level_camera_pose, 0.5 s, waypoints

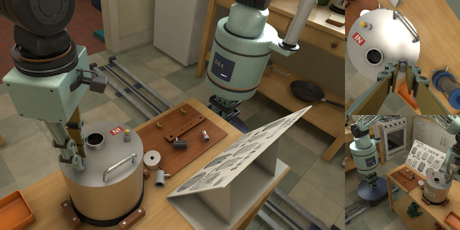R -174 465 342, 0 100 0, -11 0 -99, 18. Camera 720, 6 69 72, 100 -9 0
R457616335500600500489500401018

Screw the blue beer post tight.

R457616335500600500439500421000
